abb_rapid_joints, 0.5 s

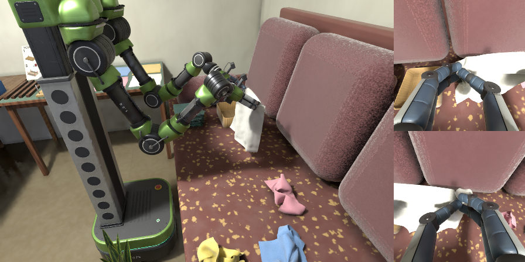R joints 6 16 120 44 -93 73, 660 -191 992, 82 1 -57, 11 -98 14, 0, tips 0 -4 144, 12 6 147, -12 5 146. L joints -24 20 114 20 -79 91, 657 -22 991, 82 1 -58, -9 -99 -15, 0, tips 0 6 145, 12 -4 147, -12 -6 146. Torso joints 519. Base. Camera 322 -1043 1454, 9 83 -55, 99 -14 -5
T_ROB_R: MoveAbsJ [5.9,16.1,120.0,44.1,-92.6,73.0], vmax, fine, tool0;
T_ROB_R: g_MoveTo 0.0;
T_ROB_R: Set_thumb [0.0,-3.6,144.2];
T_ROB_R: Set_index [11.5,6.0,147.2];
T_ROB_R: Set_middle [-11.5,4.5,145.9];
T_ROB_L: MoveAbsJ [-23.8,19.9,114.1,20.3,-79.4,90.7], vmax, fine, tool0;
T_ROB_L: g_MoveTo 0.0;
T_ROB_L: Set_thumb [0.0,6.3,145.0];
T_ROB_L: Set_index [11.5,-4.1,147.0];
T_ROB_L: Set_middle [-11.5,-5.7,146.3];
Set_torso [518.6];
Set_base [0.0,0.0,0.0];

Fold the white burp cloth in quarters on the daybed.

T_ROB_R: MoveAbsJ [5.7,20.4,111.6,43.7,-90.7,71.1], vmax, fine, tool0;
T_ROB_R: Set_thumb [0.0,20.1,128.8];
T_ROB_R: Set_index [11.5,-15.3,135.1];
T_ROB_R: Set_middle [-11.5,-14.7,135.6];
T_ROB_L: MoveAbsJ [-21.4,23.4,106.6,22.7,-77.2,88.1], vmax, fine, tool0;
T_ROB_L: Set_thumb [0.0,-18.6,129.2];
T_ROB_L: Set_index [11.5,17.0,135.7];
T_ROB_L: Set_middle [-11.5,13.5,136.0];
Set_base [0.1,0.0,0.0];
